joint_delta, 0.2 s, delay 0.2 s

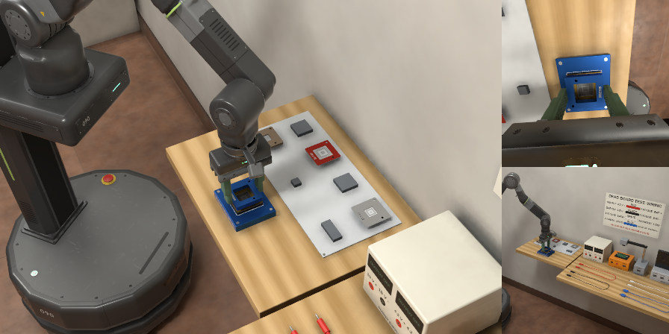R joints 8 55 77 0 49 32, 607 -143 47, 0 0 -100, -64 -77 0, 57. Torso joints 477. Camera 1037 -925 1054, -32 61 -72, 91 41 -5

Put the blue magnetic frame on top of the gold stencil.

R500509501500490500491
